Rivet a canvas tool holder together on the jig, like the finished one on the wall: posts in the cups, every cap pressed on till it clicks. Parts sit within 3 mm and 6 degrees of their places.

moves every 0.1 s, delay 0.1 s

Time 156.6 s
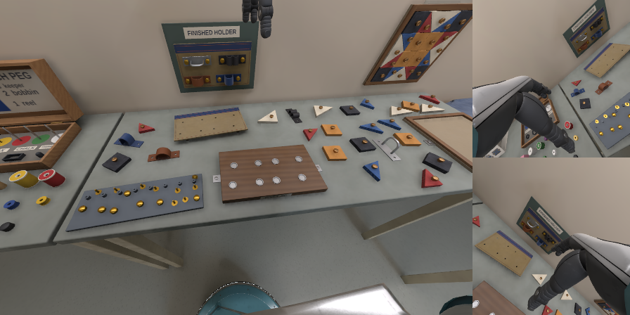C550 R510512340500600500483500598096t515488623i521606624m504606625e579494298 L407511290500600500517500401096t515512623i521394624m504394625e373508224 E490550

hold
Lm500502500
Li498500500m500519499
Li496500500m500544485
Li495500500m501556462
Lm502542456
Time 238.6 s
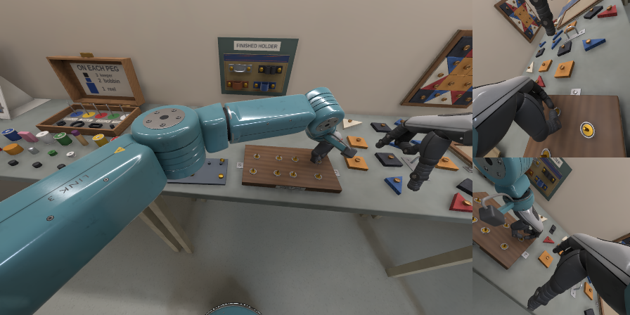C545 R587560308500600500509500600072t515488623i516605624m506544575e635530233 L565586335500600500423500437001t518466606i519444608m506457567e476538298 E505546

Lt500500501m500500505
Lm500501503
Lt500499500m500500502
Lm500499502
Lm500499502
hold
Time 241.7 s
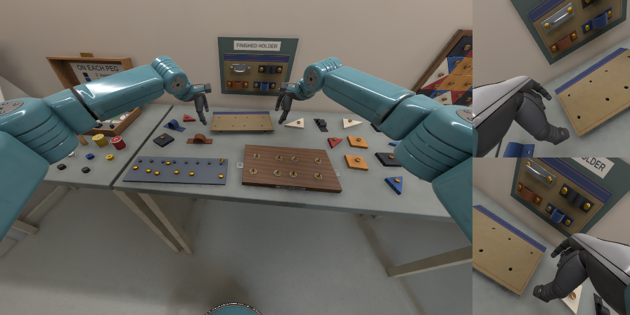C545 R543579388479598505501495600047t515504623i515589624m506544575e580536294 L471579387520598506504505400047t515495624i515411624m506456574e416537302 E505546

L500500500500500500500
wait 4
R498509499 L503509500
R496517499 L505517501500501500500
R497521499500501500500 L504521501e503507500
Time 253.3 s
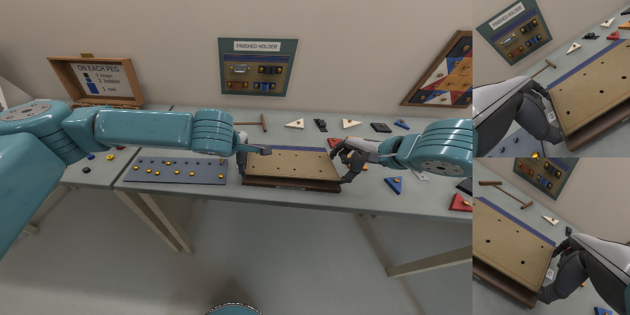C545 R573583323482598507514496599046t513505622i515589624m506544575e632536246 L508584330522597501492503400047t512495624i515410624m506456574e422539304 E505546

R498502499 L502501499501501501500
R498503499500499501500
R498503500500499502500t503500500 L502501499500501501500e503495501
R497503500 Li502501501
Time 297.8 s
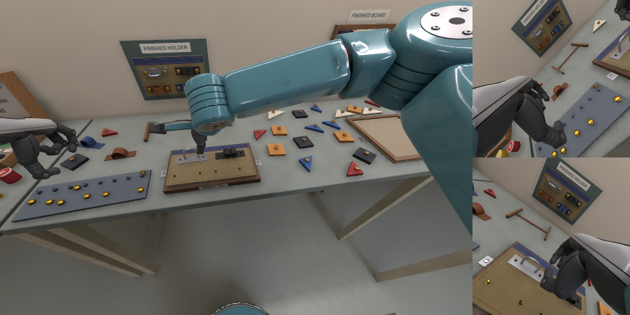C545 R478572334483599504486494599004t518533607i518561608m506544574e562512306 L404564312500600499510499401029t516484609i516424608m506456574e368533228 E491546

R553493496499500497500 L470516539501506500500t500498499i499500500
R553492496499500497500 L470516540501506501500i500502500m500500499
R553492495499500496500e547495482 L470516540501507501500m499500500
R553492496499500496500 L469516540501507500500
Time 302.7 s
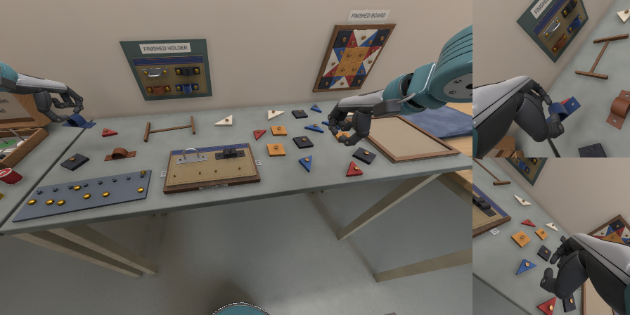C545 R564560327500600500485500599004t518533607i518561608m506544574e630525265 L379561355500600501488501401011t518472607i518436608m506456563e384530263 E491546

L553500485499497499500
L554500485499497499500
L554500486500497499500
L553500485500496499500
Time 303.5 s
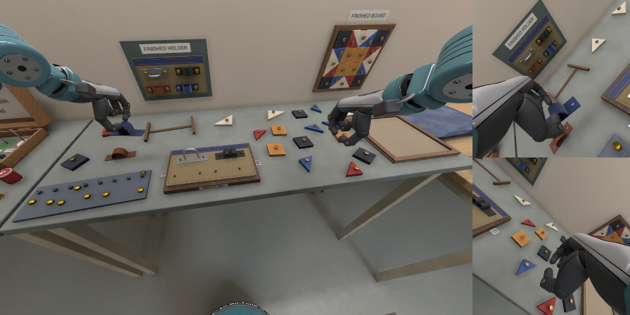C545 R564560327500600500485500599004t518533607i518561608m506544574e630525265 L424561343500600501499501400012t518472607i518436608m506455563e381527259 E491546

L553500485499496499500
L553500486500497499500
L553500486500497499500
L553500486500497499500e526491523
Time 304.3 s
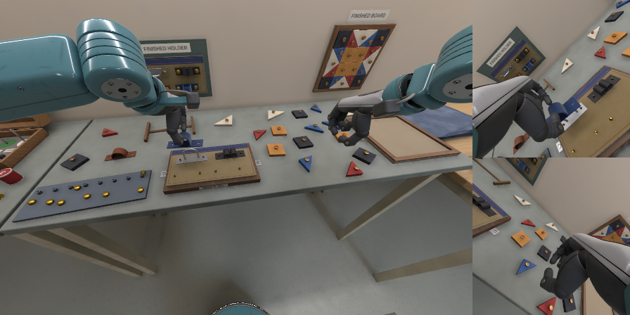C545 R564560327500600500485500599004t518533607i518561608m506544574e630525265 L470561330502600500509500400012t518472607i518436608m506455563e400520277 E491546

L552503486500497500500
L547511487500497499500
L539525489500497499500e535506514
L526532493
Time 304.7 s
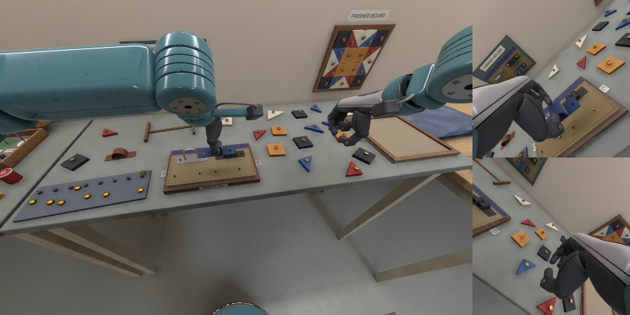C545 R564560327500600500485500599004t518533607i518561608m506544574e630525265 L490565325502600500514500401012t518472607i518436608m506455563e418519286 E491546

L513529497
L503519499
L500508499
hold
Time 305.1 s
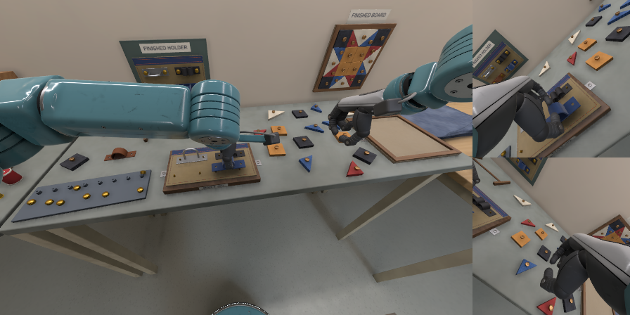C545 R564560327500600500485500599004t518533607i518561608m506544574e630525265 L496575323503600500515500401012t518472607i518436608m506455563e425523289 E491546

hold
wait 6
L499500501
hold
hold
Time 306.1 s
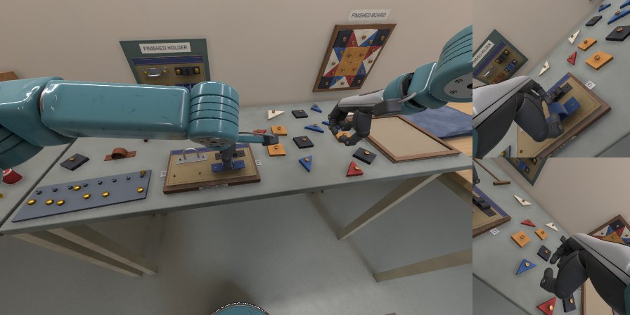C545 R564560327500600500485500599004t518533607i518561608m506544574e630525265 L495575323503600500515500401012t518472607i518436608m506455563e425523289 E491546

hold
L499504500500500501500
L498509501
L499510501
L500508501
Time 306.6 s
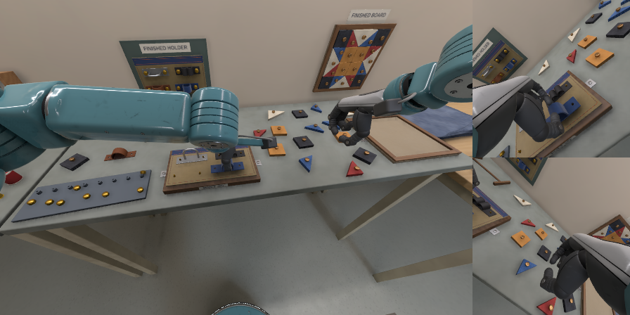C545 R564560327500600500485500599004t518533607i518561608m506544574e630525265 L495577324502600500515500401012t518472607i518436608m506455563e425524289 E491546

hold
hold
L500500500
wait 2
L500501500
L500502500t499497498i500505498
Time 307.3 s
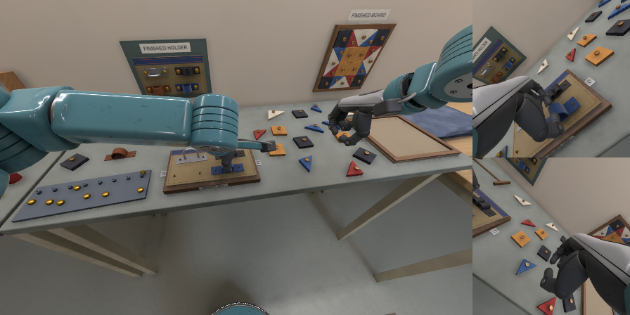C545 R564560327500600500485500599004t518533607i518561608m506544574e630525265 L495579324502600500515500401012t518472607i518436608m506455563e425526289 E491546

Lt500499499i500502499
Lt500501500i500499500
L500500500t500502500
Lt500503500i500498500
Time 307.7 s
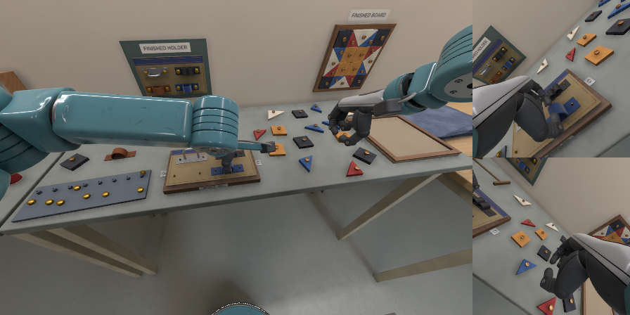C545 R564560327500600500485500599004t518533607i518561608m506544574e630525265 L495579324502600500515500401012t518472607i518435608m506455563e425526289 E491546

Li500496500m500501504
Lt499501500m500500506
Li499498500m500500506
Lm500500506
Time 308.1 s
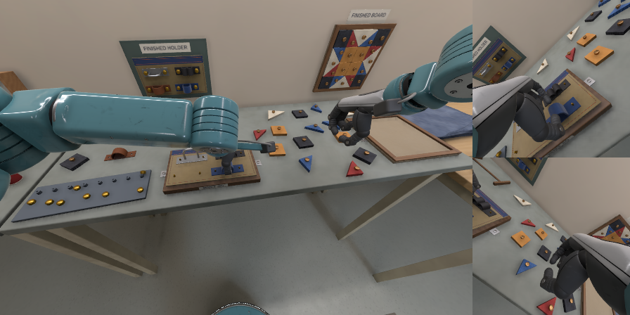C545 R564560327500600500485500599004t518533607i518561608m506544574e630525265 L495579324502600500515500401016t517475607i518432608m506456567e425526289 E491546

Lm500501505
Lm500501504
hold
hold
L499489500m500500501
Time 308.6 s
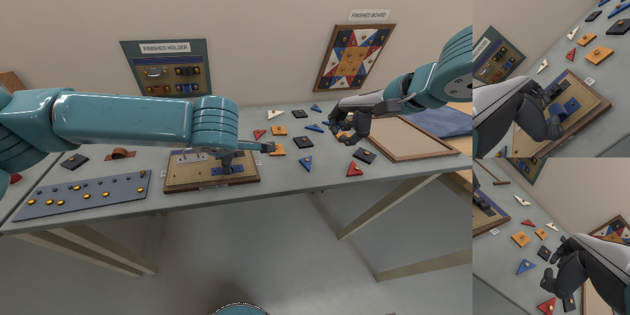C545 R564560327500600500485500599004t518533607i518561608m506544574e630525265 L495579324502600500515500401016t517475607i517431608m506457573e425526289 E491546

L495479501t500502500i500498500
L477481505t500504500i500496500e478487491
L457491510500499501500
L446497512
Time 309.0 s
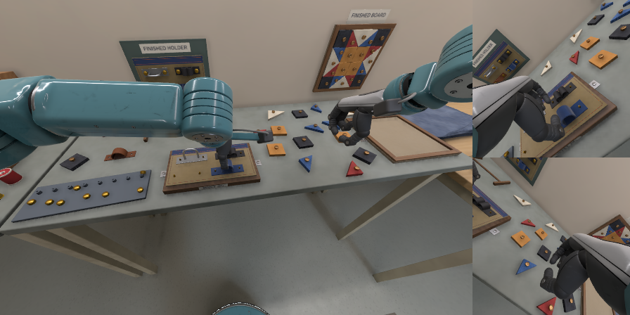C545 R564560327500600500485500599004t518533607i518561608m506544574e630525265 L491573325502600500515500401018t517477607i517430608m506457574e421523287 E491546

L444500513500499500500
L444500513500498500500
L444500512e462502475
L444500512500499501500
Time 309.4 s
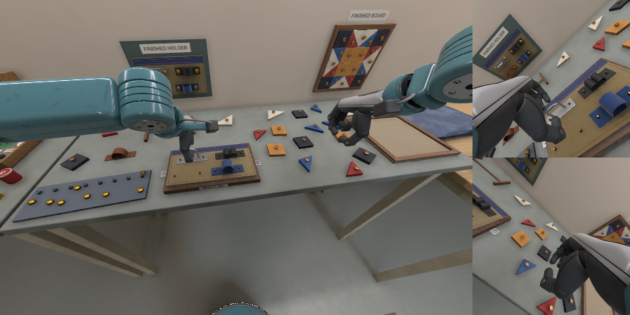C545 R564560327500600500485500599004t518533607i518561608m506544574e630525265 L467573330501600500517500401021t517479607i517428608m506457574e402525279 E491546

L444500513500499501500
L444500513500498500500
L445500513500498500500
L445500512500498501500e479504476
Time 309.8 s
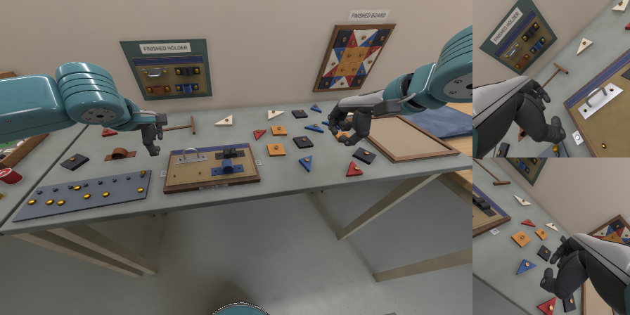C545 R564560327500600500485500599004t518533607i518561608m506544574e630525265 L443573335501600500519500402022t517479607i517427608m506457574e388527267 E491546

L444500513e483502478
L444500513500498500500e486503481
L445502512500498500500e488504483
L450512511
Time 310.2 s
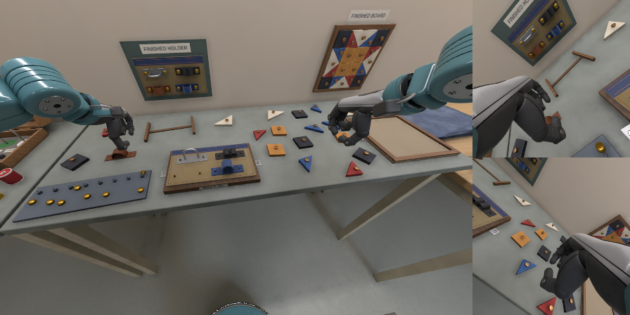C545 R564560327500600500485500599004t518533607i518561608m506544574e630525265 L420573341501600500521500402022t517479607i517427608m506457574e380528258 E491546

L458522510500499501500
L474526506
L490523503
L498514500
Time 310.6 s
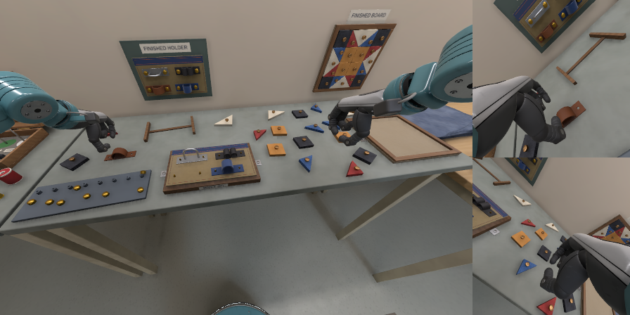C545 R565560327500600500485500599004t518533607i518561608m506544574e630525265 L402580344500600499523499403022t517479607i517427608m506457574e377532254 E491546

hold
hold
hold
hold
hold
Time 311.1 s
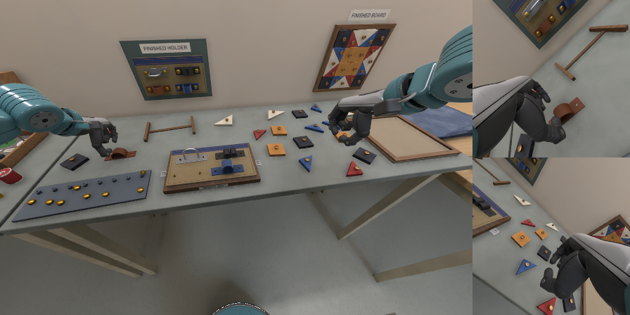C545 R564560327500600500485500599004t518533607i518561608m506544574e630525265 L402584344500600500523500403022t517479607i517427608m506457574e377534254 E491546

hold
L503504500
L505509500
L504510500
L501508500
L500505500
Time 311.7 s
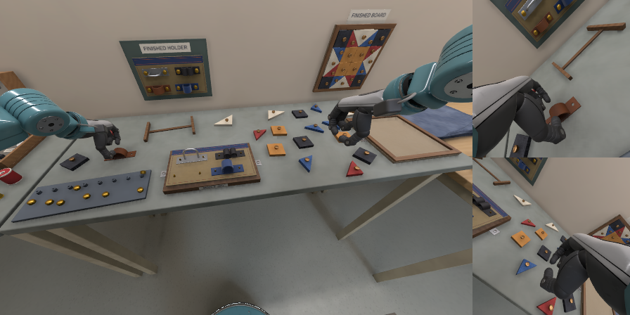C545 R564560327500600500485500599004t518533607i518561608m506544574e630525265 L403586344500600500523500403022t517479607i517427608m506457574e377535254 E491546

hold
hold
Lt500497500i500503500
Lt500495500i500506500
hold
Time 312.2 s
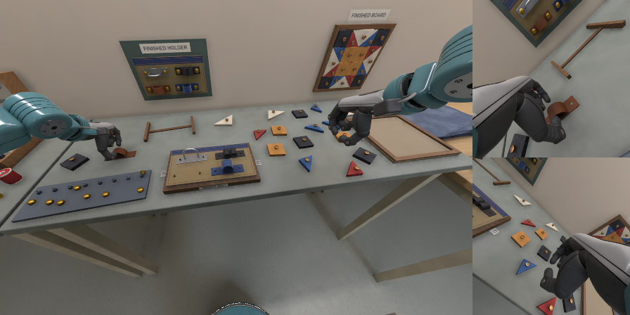C545 R564560327500600500485500599004t518533607i518561608m506544574e630525265 L403588344500600500523500403021t517478607i517428608m506457574e377535254 E491546

Li500506500
Li501506500
Lt501498500i501506500
Lt501497499i501506499
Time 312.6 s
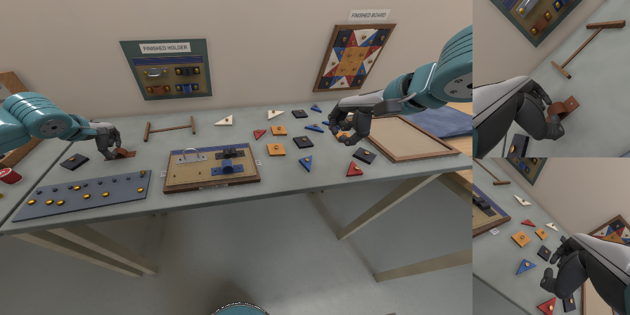C545 R564560327500600500485500599004t518533607i518561608m506544574e630525265 L403588344500600500523500403013t517474607i517435608m506457574e377535254 E491546

Lt500500499i500502499
Lt500498498i501503498m500500498
Lm500500497
Lt500495498i501505498m500500497
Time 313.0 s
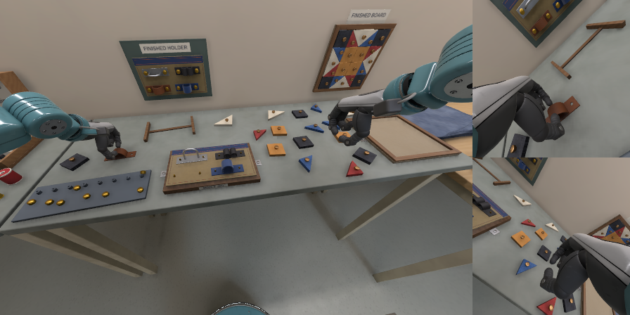C545 R564560327500600500485500599004t518533607i518561608m506544574e630525265 L403587344500600500523500403012t518474607i518437608m506457574e377535254 E491546

Lm500500497
Lt500495498i501506497m500500497
Li501507497m500500497
hold
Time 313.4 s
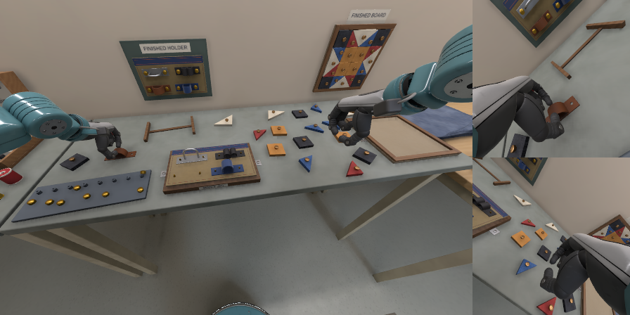C545 R564560327500600500485500599004t518533607i518561608m506544574e630525265 L403587344500600500523500403010t518472607i518437608m506457570e377535254 E491546

L500499500m500500497
L500490500
L502479499
L511471495m500500497e501486500
